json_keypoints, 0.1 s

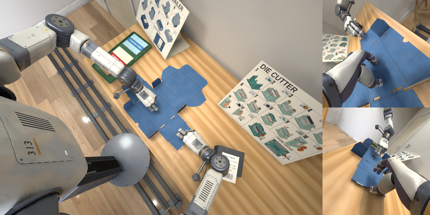R 443 -215 36, -1 42 -91, -4 90 42, 47, tips 15 13 125, 24 75 125, 6 75 125, -10 40 66, -21 39 60. L 428 46 18, 15 -1 -99, -3 100 -2, 51, tips 14 -12 124, 23 -76 125, 6 -81 125, -10 -40 66, -21 -39 59. Base. Camera 345 -238 798, 15 28 -95, 77 -64 -7
{"right": {"points": [444.5, -266.0, 144.7, 444.0, -245.2, 21.9, 441.7, -185.0, 50.2], "thumb": [14.7, 13.4, 124.6], "index": [23.7, 75.2, 125.4], "middle": [6.0, 74.7, 125.1], "ring": [-9.8, 40.3, 65.9], "little": [-21.4, 39.3, 59.6]}, "left": {"points": [410.2, 47.2, 136.7, 426.6, 81.5, 17.4, 428.9, 10.1, 18.6], "thumb": [14.3, -11.7, 124.2], "index": [23.0, -75.6, 124.8], "middle": [5.9, -80.6, 125.1], "ring": [-9.9, -39.7, 65.6], "little": [-21.4, -39.1, 59.4]}, "base": [0.0, 0.0, 0.000]}

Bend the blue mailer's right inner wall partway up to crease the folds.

{"right": {"points": [446.7, -284.6, 149.0, 445.9, -235.8, 36.4, 444.1, -193.5, 66.8], "thumb": [14.7, 22.4, 123.6], "index": [23.6, 75.4, 125.4], "middle": [5.9, 74.8, 125.1], "ring": [-9.9, 40.4, 65.4], "little": [-21.1, 39.3, 59.9]}, "left": {"points": [409.4, 47.4, 123.5, 425.3, 84.9, 4.7, 427.6, 11.1, 4.7], "thumb": [16.3, -16.7, 124.2], "index": [26.0, -89.6, 125.8], "middle": [5.9, -80.7, 125.1], "ring": [-9.9, -39.8, 65.4], "little": [-21.2, -39.1, 59.8]}, "base": [0.0, -0.2, 0.000]}
